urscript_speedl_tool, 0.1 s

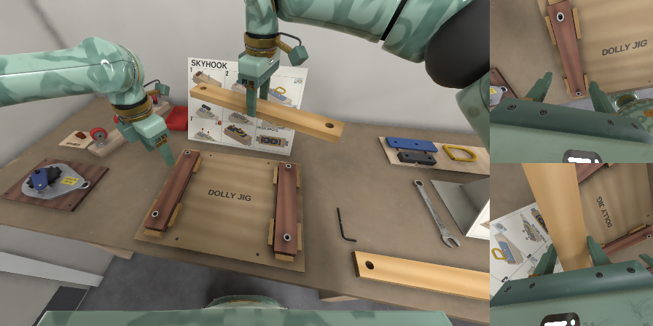R 33 249 402, 0 100 0, -49 0 -87, 56. L -222 334 313, 0 100 0, 81 0 -59, 71. Base. Head 0 50. Camera 502, 0 77 64, 100 0 0

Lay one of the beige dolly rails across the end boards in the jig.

speedl(in_tool([-0.113, 0.064, 0.188, 0.03, -0.02, -0.49]), a=5) # right
rq_move(149) # right
speedl(in_tool([0.000, 0.000, 0.000, 0.00, 0.00, 0.00]), a=5) # left
rq_move(91) # left
set_base([0.000, 0.000, 0.00])
set_head([0.00, 0.00])
